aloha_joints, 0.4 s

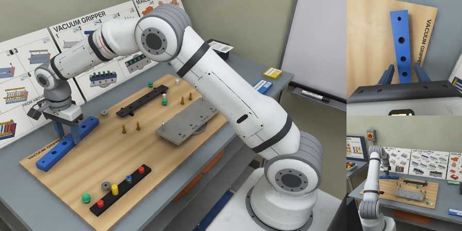R joints -17 46 77 0 57 93, 678 186 44, 0 0 -100, 97 23 0, 54. Torso joints 435. Base. Camera -35 549 680, 50 -62 -60, -78 -63 1
[-0.292, 0.801, 1.342, -0.003, 0.997, 1.631, 0.49, 0.435, 0.000, 0.000, 0.000]

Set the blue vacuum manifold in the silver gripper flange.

[-0.292, 0.818, 1.353, -0.003, 0.969, 1.631, 0.49, 0.435, 0.000, 0.000, 0.000]
